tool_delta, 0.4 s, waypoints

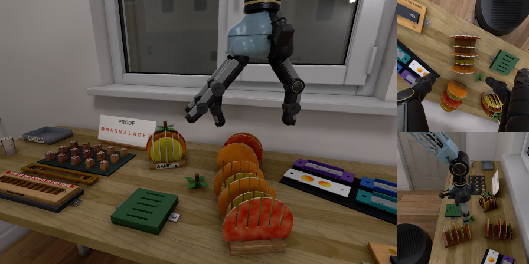R 106 116 416, 0 100 -1, -100 0 -7, 114, tips 0 -74 177, 30 120 161, 0 64 179, -30 120 161. Camera 344, 0 34 94, 100 0 0

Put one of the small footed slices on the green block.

R498509576500500501499t500504500i500503497m500504500r500503497
